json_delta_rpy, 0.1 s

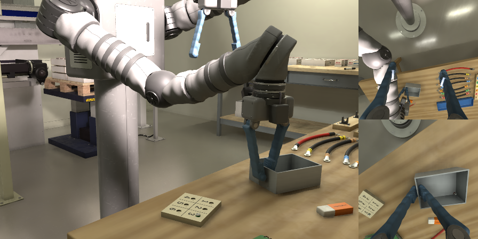R 655 -210 30, -1 -1 -100, 47 88 -1, 2. L 416 -12 266, 0 0 -100, 49 87 0, 124. Camera 931 -880 299, -58 79 -22, 80 60 1

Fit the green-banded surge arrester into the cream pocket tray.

{"right": {"position": {"x": 0.2, "y": 1.9, "z": 6.8}, "rotation": {"roll": -3.0, "pitch": 0.0, "yaw": 0.0}, "grip": 0.00}}
